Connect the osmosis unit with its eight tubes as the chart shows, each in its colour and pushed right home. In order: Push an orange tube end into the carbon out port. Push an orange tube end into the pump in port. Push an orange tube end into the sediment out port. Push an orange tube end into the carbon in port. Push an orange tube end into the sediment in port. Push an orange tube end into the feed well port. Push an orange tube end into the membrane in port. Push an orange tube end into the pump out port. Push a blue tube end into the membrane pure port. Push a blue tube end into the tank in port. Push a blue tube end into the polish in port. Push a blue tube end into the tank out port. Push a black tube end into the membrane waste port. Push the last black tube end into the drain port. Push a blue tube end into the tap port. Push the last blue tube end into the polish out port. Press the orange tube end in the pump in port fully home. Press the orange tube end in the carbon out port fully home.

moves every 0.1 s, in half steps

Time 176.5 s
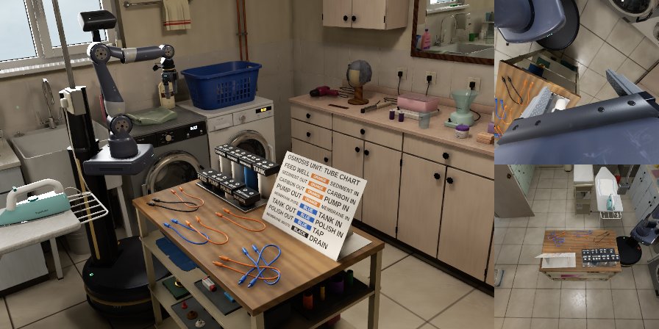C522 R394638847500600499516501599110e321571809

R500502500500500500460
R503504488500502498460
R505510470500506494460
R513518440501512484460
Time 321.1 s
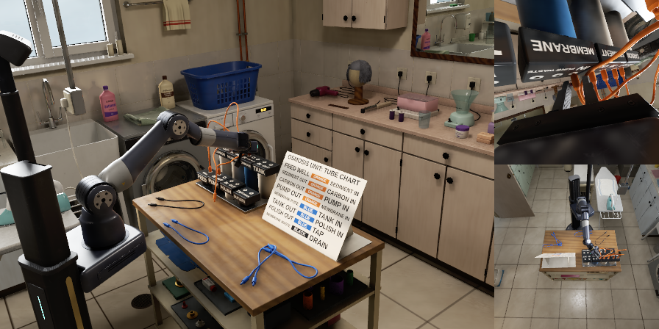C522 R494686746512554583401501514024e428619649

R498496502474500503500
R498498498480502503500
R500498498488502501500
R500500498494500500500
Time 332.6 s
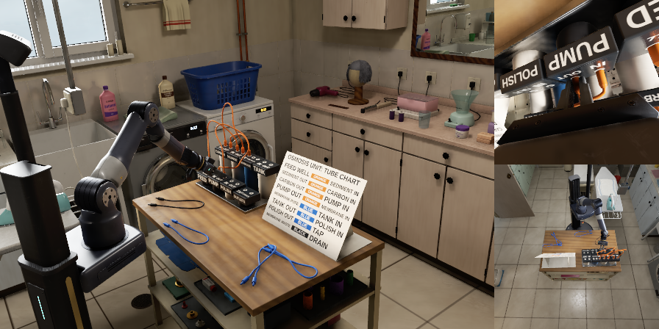C522 R465710738572560535455501589013e398613668

R500510500
R500504500
R500502500
R500498500
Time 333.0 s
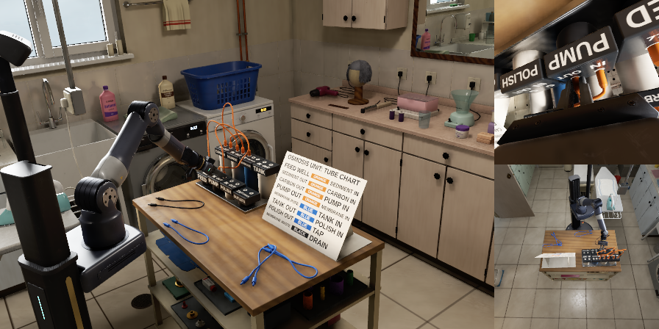C522 R465710738571561535455501589013e398612667

hold
hold
R500498500500500500515
hold
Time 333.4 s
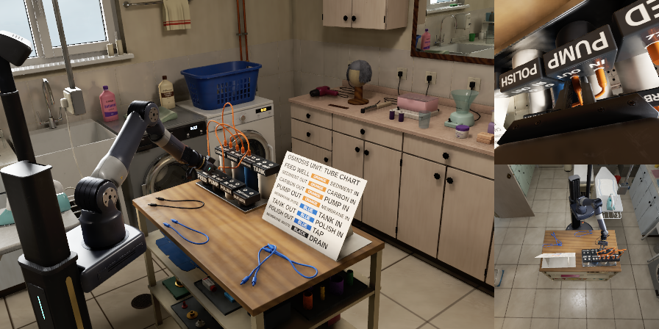C522 R465710738571561535455501589023e398612667

hold
hold
R494500496
R484496489
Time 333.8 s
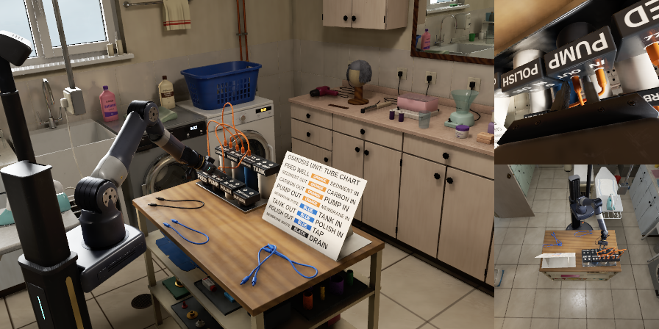C522 R464710738571562535455501589028e398612667

R463486478502500502500
R439476463502502506500
R426476449501508514500
R427482437503516528500
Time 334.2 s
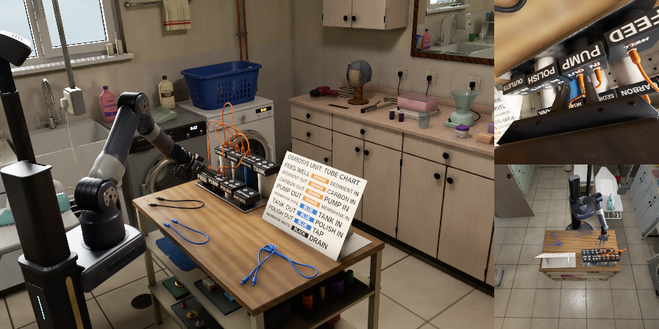C522 R450705729567567533459496591028e392602662

R437492429504524542500
R449500432506528548500
R455506434508528552500
R455508434508528554500
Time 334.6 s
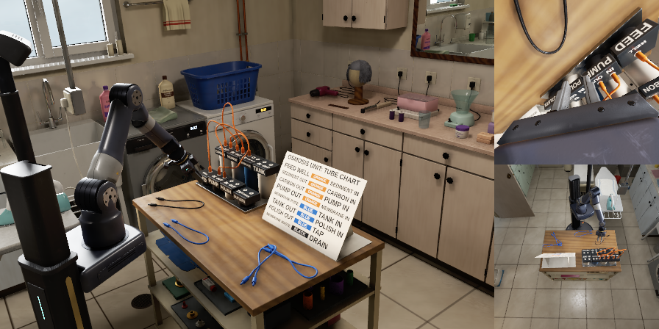C522 R439704714545586525483480597028e389592651

R457510432508528554500
R459510432508528552500
R461512430508530554500
R463512432508528552500
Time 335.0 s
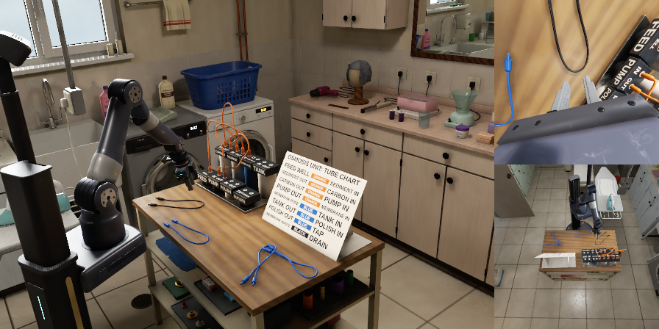C522 R429707699514596524513474596028e392586641

R465512430508528552500
R469514429508528554500
R473516429508528554500
R477516427508528552500
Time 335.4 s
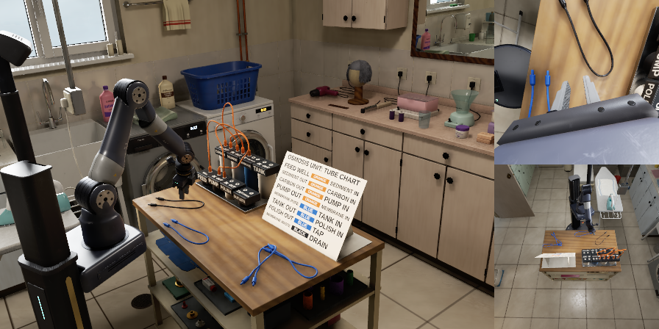C522 R422709683481593531543479588028e399585634

R483520425508528550500
R489526427508526550500
R493536436508524548500
R494546450506522540500
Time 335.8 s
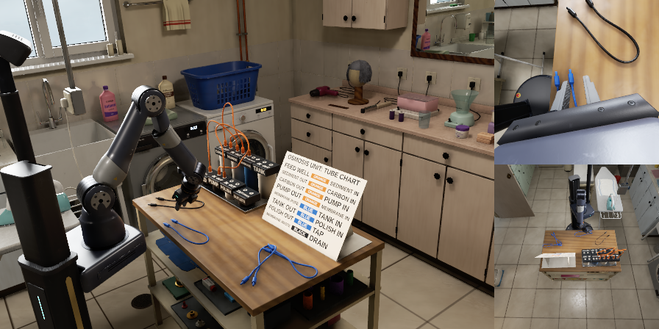C522 R420715669456579543565494576028e414591628

R495546466503516528500
R497538482501506514500
R498524494500502504500
hold
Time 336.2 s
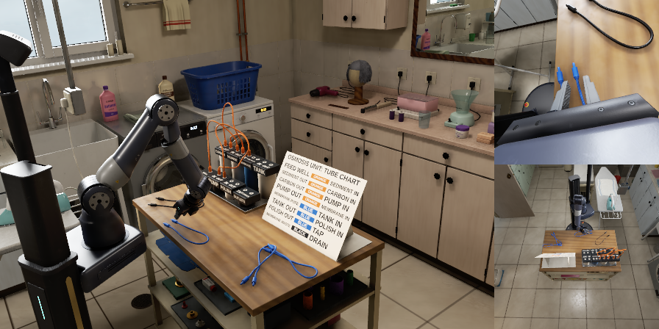C522 R419722665451574547569500572028e425599627

hold
hold
R492510506
R484516511502500500500
R477524517502500502500
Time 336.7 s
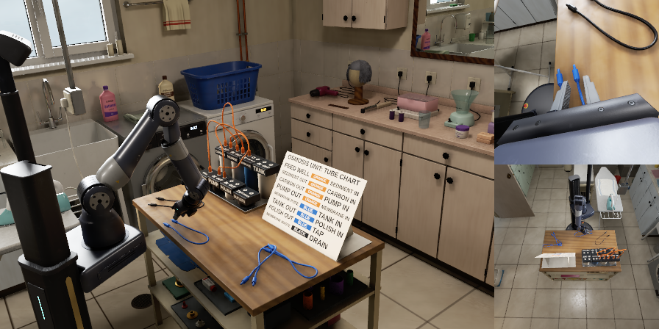C522 R417724667451574547569500572028e425600629

R473528521502502502500
R477528519
R484526511
R492522506
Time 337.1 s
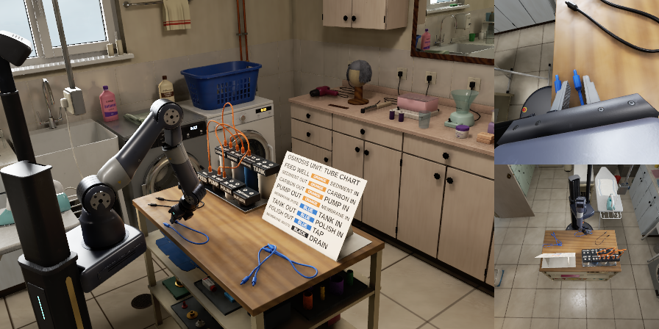C522 R412730671451573548570500572028e427605634

R496516504
R498508502
hold
hold
R500502500500500500472
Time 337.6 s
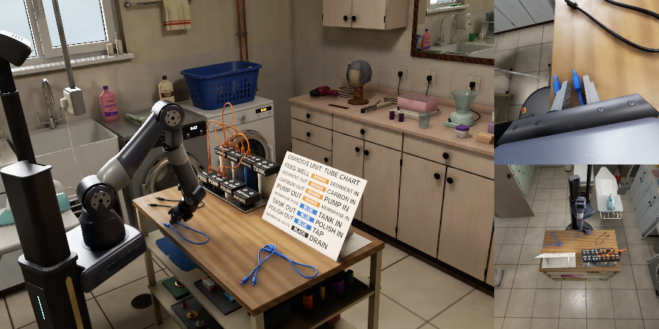C522 R412731671451573548570500572028e427606635

hold
hold
hold
hold
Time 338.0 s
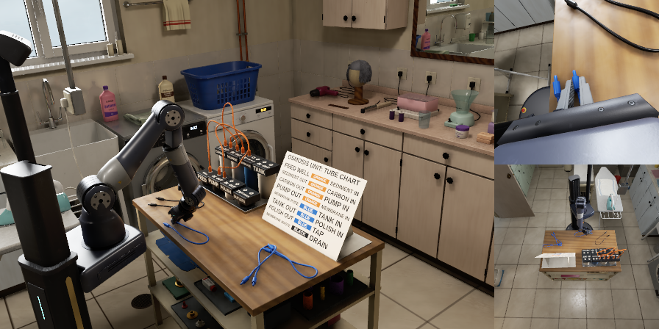C522 R412731671451573548570500572013e427606635

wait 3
R500494498500498498500
R502482498502494494500
R508462498503488486500
R512442499505482478500
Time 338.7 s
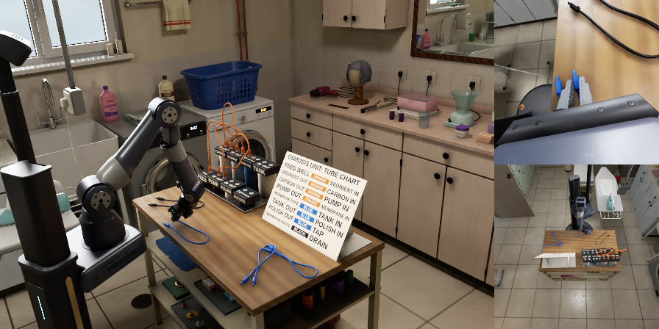C522 R413726671453575546566495575013e424601633

R514426503505474470500
R516416507508468462500
R518414509508464458500
R518414511508464458500
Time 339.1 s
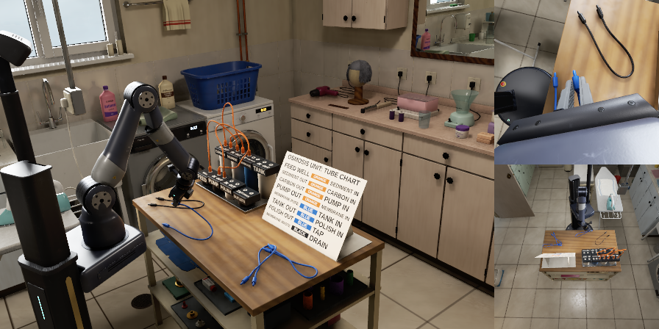C522 R417709672464584541543476587013e406585626

R515412515510464458500
R515412517510464458500
R515412515508464456500
R513412515508464456500
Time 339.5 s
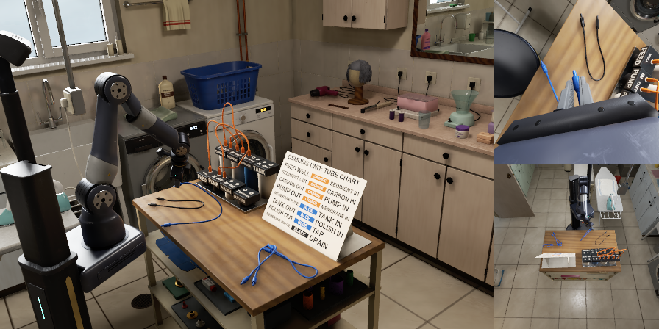C522 R420689675482590539508462592013e387575616

R513412517510464458500
R513414517510464458500
R515416517508464458500
R517418519508464456500
